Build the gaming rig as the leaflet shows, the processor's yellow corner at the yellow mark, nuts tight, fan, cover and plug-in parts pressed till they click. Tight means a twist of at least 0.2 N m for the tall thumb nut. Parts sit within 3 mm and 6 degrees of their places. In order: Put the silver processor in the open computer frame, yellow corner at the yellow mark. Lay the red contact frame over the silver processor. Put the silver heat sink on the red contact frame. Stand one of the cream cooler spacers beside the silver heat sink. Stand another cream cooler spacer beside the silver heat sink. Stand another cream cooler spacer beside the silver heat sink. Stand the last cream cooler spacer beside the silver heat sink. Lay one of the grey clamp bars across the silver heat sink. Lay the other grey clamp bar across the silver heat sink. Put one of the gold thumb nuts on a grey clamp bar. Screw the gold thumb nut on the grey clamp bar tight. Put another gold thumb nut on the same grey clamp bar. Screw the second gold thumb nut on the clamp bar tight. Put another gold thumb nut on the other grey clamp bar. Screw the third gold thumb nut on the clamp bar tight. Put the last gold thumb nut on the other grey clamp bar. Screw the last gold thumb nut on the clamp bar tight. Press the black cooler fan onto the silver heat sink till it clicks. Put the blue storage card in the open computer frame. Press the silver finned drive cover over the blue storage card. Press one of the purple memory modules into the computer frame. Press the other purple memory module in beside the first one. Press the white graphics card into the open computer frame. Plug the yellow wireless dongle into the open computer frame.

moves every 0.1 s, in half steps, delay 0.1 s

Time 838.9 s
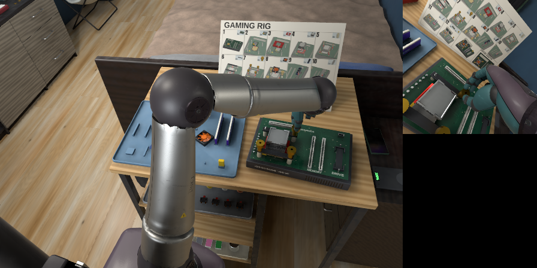C547 R557663406500600498511502599012t515533624i524560625m506562626r490540566l479539560e488576338

R503498498504348502500m501500500
R502498496501348502500e606588559
R502498496501348502500m500502501
R502502496499370503500
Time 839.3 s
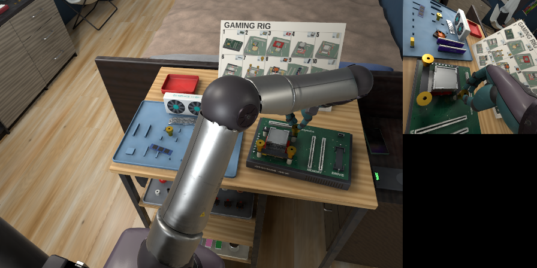C547 R557663406501600500430501571011t515533624i524560625m507559625r490540566l479539560e507587345

R501512497499418503500
R502516496498482501500
R498512497498548501500
R500510496497596499500e455442464
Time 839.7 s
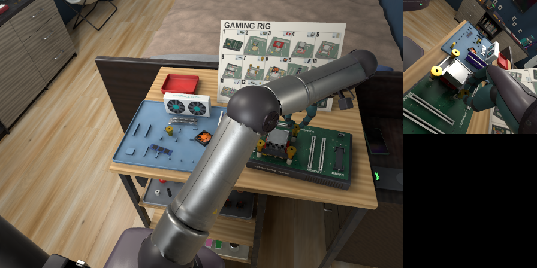C547 R557664406500600501403500523011t515533624i524560625m507559624r490540566l479539560e515597352

R501508495498624501500t500501500e434426456
R501508495500634500500m500502502e416424455
R501508495500636500500m499502503
R500508496498636501500
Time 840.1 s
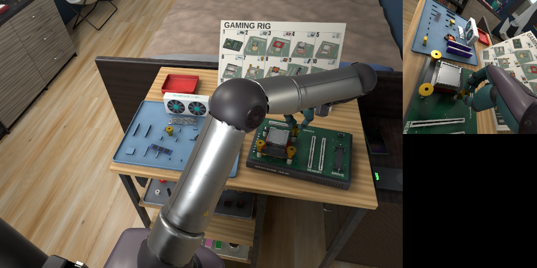C547 R557664406500600500432500573011t514533624i524560625m507559624r490540566l479539560e506587346

R500510496498634501500m500503503
R499510494498634501500t502502500m500504503
R499510494500630500500
R499512494500626500500m500505503e404480500
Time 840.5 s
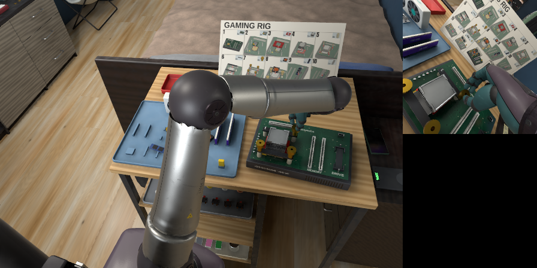C547 R557664406500600500502500600010t514533624i524560625m506558624r490540566l479539560e490577339

R499512494500618500500m501505503e402496527
R497514495498614501500m501504504
R498514497498616501500m501504504
R498514497498618501500t501499500
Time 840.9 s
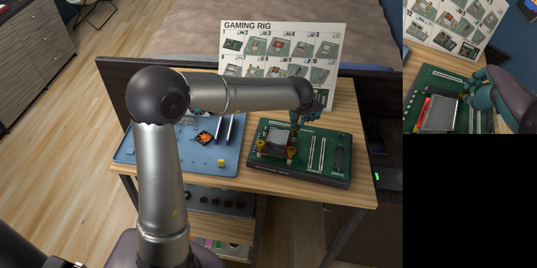C547 R557664406500600500565500576009t515535624i524560625m506560624r490540566l479539560e474575341

R496512498500596500500e385584619
R495512496500560500500m500505504e427564580
Rt500499500e467534539
Rt499499500
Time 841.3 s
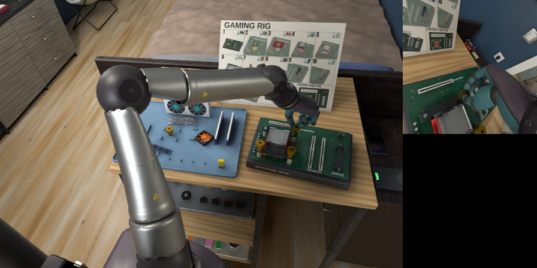C547 R557663407501600500595499530010t516534624i524560625m507560625r490540566l479539560e456586358

R499514494499504503500
Rm499503503
hold
R499512494t500492500i500508500m499512503
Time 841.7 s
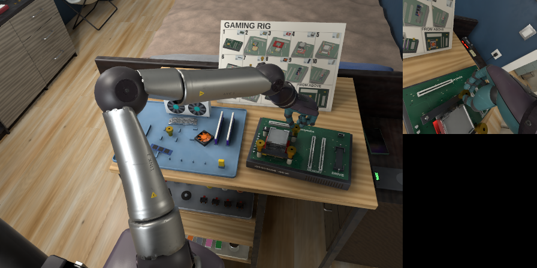C547 R557663407501600500596499527011t515534624i524560625m507560625r490540566l479539560e454587360

R499506494t500491500i500509500m499515503
R499500494499494503500m499516503
R502500492499460503500m499516503
R503500493501422502500m500506500
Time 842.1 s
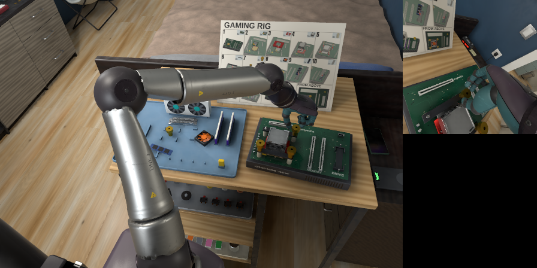C547 R556664406500600499596500527028t515526624i524568625m506569627r490540566l479539560e454587360

R503496493503398501500m501495498
R501494495503392501500m501493498
R502494496503390498500t498499501e609472422
R503494498503386498500m500497499
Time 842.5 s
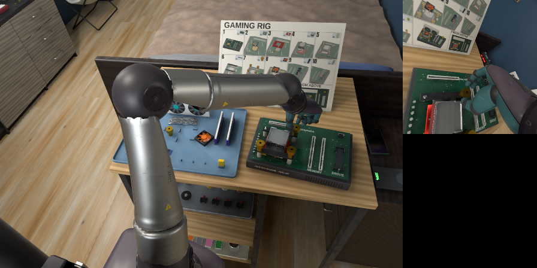C547 R557664406499600498572502570029t516526624i524569625m506571626r490540566l479539560e472575343

R502494499504382500500
R502496499504376500500m500499500
R502498499504372502500
R503498498503368501500
